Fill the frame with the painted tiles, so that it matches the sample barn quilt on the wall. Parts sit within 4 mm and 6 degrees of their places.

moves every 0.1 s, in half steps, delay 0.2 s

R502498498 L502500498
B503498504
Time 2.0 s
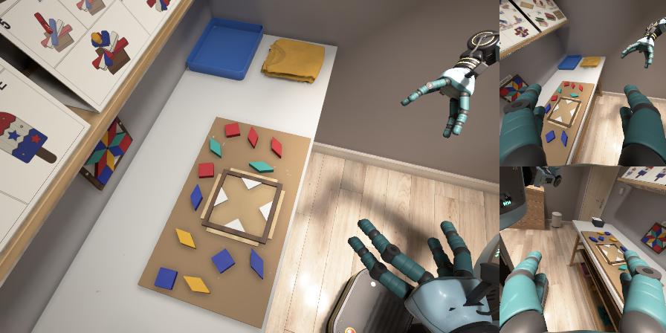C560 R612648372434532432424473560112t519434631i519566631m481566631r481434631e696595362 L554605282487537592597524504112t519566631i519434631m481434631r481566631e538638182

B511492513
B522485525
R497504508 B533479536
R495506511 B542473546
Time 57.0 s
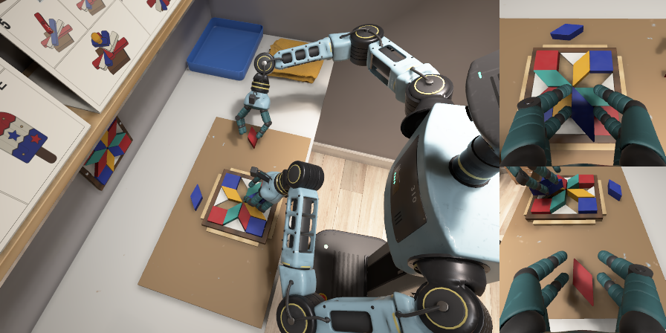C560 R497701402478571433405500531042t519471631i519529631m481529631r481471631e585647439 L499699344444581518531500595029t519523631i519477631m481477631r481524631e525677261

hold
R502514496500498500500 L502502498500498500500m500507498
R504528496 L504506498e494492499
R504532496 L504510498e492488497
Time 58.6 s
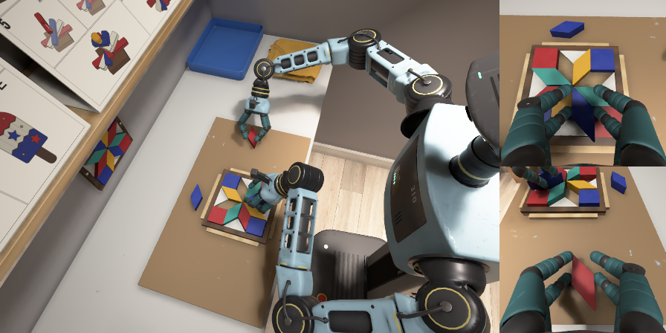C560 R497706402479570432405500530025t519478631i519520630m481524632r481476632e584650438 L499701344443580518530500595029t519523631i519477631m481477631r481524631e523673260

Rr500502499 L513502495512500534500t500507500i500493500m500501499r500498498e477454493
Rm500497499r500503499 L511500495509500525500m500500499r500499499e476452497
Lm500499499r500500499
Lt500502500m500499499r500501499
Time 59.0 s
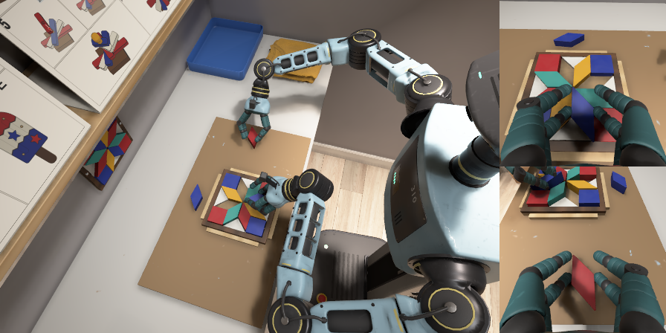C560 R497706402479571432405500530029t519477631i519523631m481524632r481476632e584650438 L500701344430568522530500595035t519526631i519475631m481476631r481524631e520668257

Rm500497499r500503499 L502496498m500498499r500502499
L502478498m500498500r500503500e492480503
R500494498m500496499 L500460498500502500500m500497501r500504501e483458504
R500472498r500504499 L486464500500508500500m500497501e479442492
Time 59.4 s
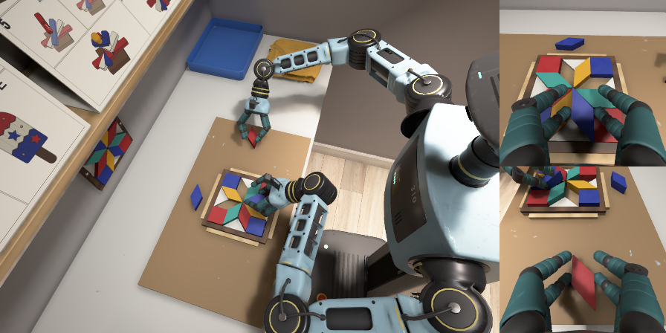C560 R497706402479570432405500530030t519477631i519523631m481524631r481476631e584650438 L500701343428566523530500595043t519529631i519471631m481474630r481525630e518664257

R501450494 L468480502498516498500e480440478
R499440478 L443494503497530494500e487444458
R495444453 L419496505495542491500r500501500e493452441
R487454420 L398494508493552489500
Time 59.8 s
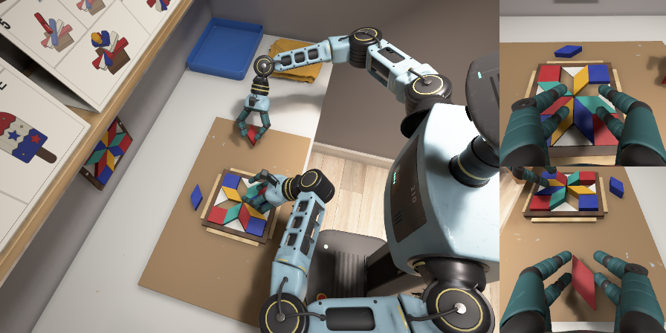C560 R497702402478571432405500530030t519477631i519523631m481524631r481476631e584649438 L497696344430566526535500594043t519529631i519471631m481472631r481528631e515656257

R482464391m500495499r500505499 L384492511493560487500
R477476366 L376492512493564489500e500470466
R475484350500500500500 L374494512493566489500e499478488
R474496344 L376498512495564491500
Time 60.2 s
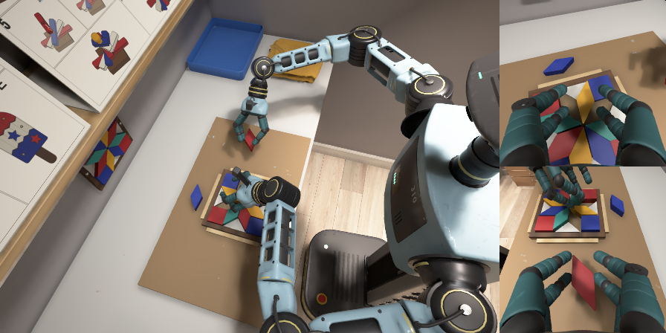C560 R495695389479571433405500530030t519477631i519523631m481524631r481476631e583647438 L481697346444572541561501580043t519529631i519471631m481471631r481529631e514648248

R475504348 L382504510495560493500
R479514367r500505499 L398508510496552496500
R484518391m500494499 L418512509496544498500
R491520422r500506499 L445518508498532500500
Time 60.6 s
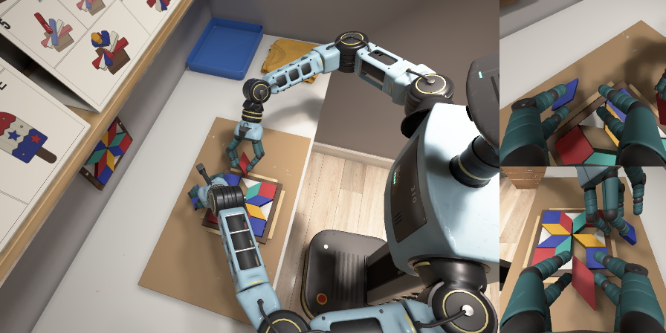C560 R490695365479571433405500530030t519477631i519523631m481524631r481476631e573649434 L462697349466578553584500554043t519529631i519471631m481471631r481529631e513645249

R496518447 L467522506498522500500
R499512472m500494498 L484518502
R502506486r500506498
hold
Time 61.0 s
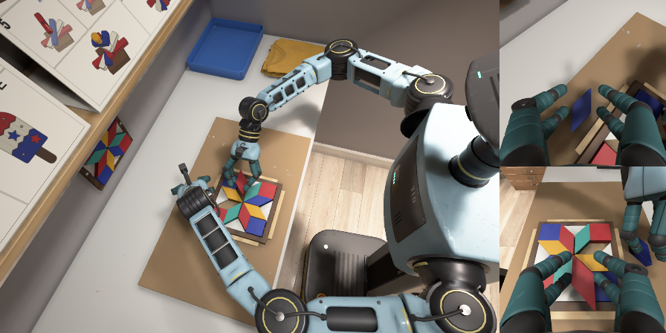C560 R488698352479571433405500530030t519477631i519523631m481523631r481476631e566651429 L452700350477579557593500537043t519529631i519471631m481471631r481529631e513648259

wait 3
Rr500507499
L504498500
R502500500
Rm500493499r500507498
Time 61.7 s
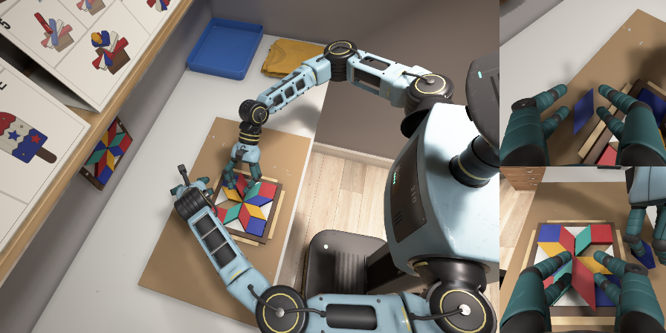C560 R488698351479571433405500530030t519477631i519523631m481523631r481476631e565651428 L452701350478579557593500536043t519529631i519471631m481471631r481529631e513649260

hold
R500498500
Rr500507498
hold
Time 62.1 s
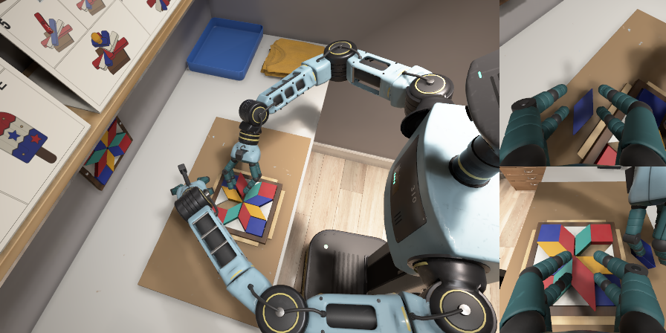C560 R488699351479571433405500530030t519477631i519523631m481524631r481477631e565652428 L452701351478579557593500537043t519529631i519471631m481471631r481529631e513649260

R502498498
Rm500492498 L504500498
R502502496 L504512498
R502506496 L504526498
R502508496500502500500 L504530498
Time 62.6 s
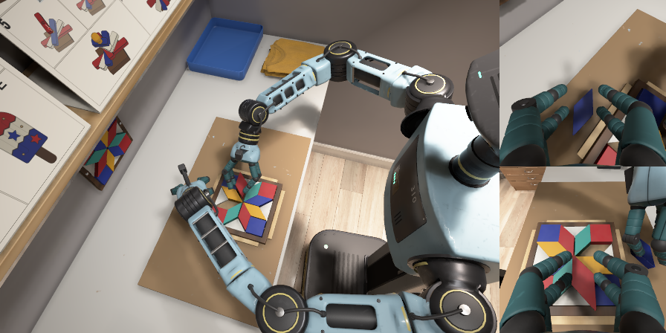C560 R488698351479571433405500530030t519477631i519523631m481524631r481477631e565652428 L452701351478579557593500537043t519529631i519471631m481471631r481529631e513649260

R502510498 L504526498t500495500i500505500m500505500r500495500
hold
R504504498m500491497 L502506498m500505500
Lt500499500i500501500m500502500r500499500
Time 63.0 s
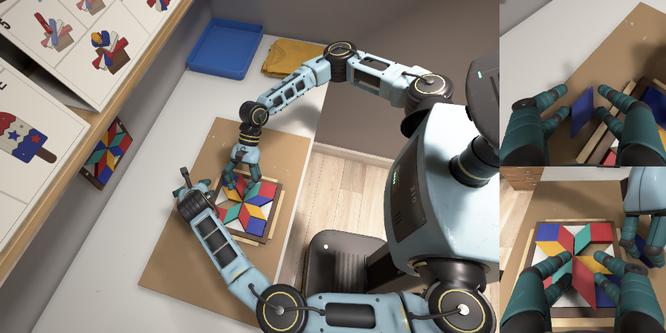C560 R488700351478571433405500531030t519477631i519523631m481524631r481477631e565652428 L452706351478579557593500536039t519527631i519472631m481473631r481527631e514651261

Lt500494499i500509498m500509498r500491498
Rr500508498 Lt500488496i500518494m500519494r500481494
Lt500482493i500527489m500528488r500472489
Lt500503501i500496501m500500501r500499500
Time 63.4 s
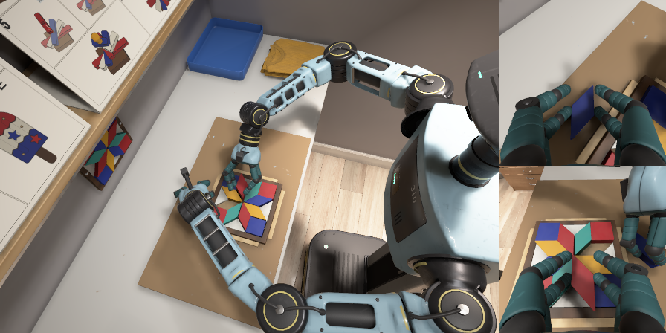C560 R488700351478571433405500531030t519477631i519523631m481523631r481476631e566652428 L452706351478579557593500536029t519522631i519478630m481477631r481524631e514651261

Lm500499501r500500501
R502498496m500492498r500509498
R505500495498500500500 Li500491503m500501500
R504502496490500503500 Lr500498500
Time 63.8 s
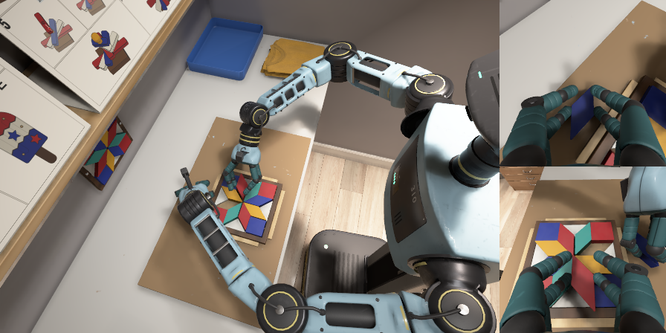C560 R488700351478571433405500531030t519477631i519523631m481523631r481476631e566652428 L452706351478579557593500537022t519520630i519483629m481476632r481524631e514651261

R504506502479500508500
R503506508471500511500r500509498 Lm500502499r500497499
R505506511469500510500t500494500i500506500m500498499r500503499 L502494498m500503499
R503502508475500509500m500500499r500502499 L502474498
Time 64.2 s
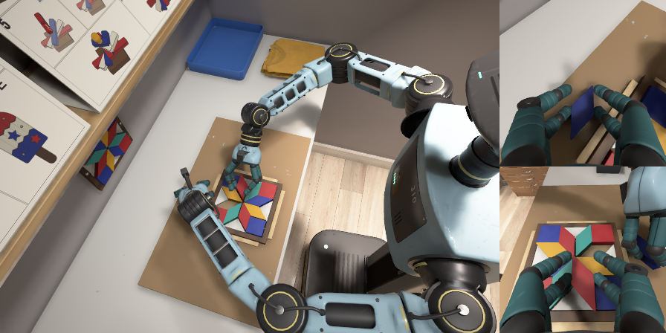C560 R489701351477566428405500531030t519477631i519523631m481523631r481477631e567654428 L452706351478579557593500536030t519523631i519477631m481476632r481524632e514651261

Rm500501499r500500499 L502450498r500497499
Ri500503500m500501499r500500499 L506444497500492500500m500503499
R502496498t500499500m500501499r500499499 L513450495500482500500
R502476498m500501500r500498500 L517464492500470500500m500504499r500496499
